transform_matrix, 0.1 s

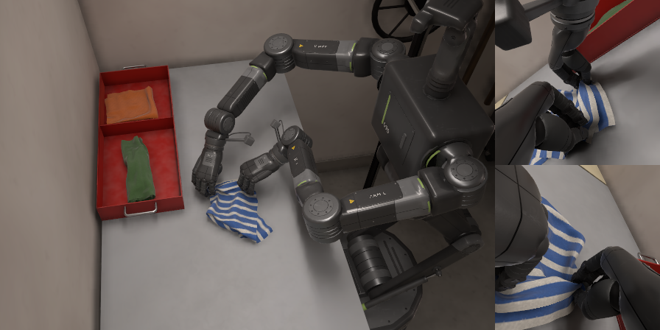R 569 -112 14, 4 6 -100, 53 85 7, 0, tips 11 49 119, 22 55 124, 3 62 126, -13 57 122, -29 57 110. L 462 -95 30, 23 3 -97, -96 -14 -24, 0, tips 16 -39 125, 21 -53 126, 4 -53 126, -13 -47 122, -27 -48 109. Base. Camera 647 752 1234, -13 -60 -79, -98 21 0
right matrix: -0.847 0.530 0.036 0.569 0.531 0.845 0.056 -0.112 0.000 0.067 -0.998 0.014; gripper: 0.000; thumb: 0.011 0.049 0.119; index: 0.022 0.055 0.124; middle: 0.003 0.062 0.126; ring: -0.013 0.057 0.122; little: -0.029 0.057 0.110
left matrix: 0.142 -0.962 0.233 0.462 -0.990 -0.138 0.034 -0.095 -0.001 -0.235 -0.972 0.030; gripper: 0.000; thumb: 0.016 -0.039 0.125; index: 0.021 -0.053 0.126; middle: 0.004 -0.053 0.126; ring: -0.013 -0.047 0.122; little: -0.027 -0.048 0.109
base: 0.000 0.000 0.000

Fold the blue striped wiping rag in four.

right matrix: -0.847 0.530 0.033 0.567 0.531 0.846 0.049 -0.114 -0.002 0.059 -0.998 0.014; gripper: 0.037; thumb: 0.016 0.018 0.124; index: 0.021 0.075 0.125; middle: 0.004 0.071 0.126; ring: -0.012 0.071 0.121; little: -0.029 0.071 0.110
left matrix: 0.141 -0.962 0.233 0.462 -0.990 -0.137 0.034 -0.096 -0.001 -0.236 -0.972 0.030; thumb: 0.021 -0.082 0.100; index: 0.019 -0.028 0.114; middle: 0.005 -0.039 0.119; ring: -0.012 -0.047 0.122; little: -0.027 -0.049 0.109
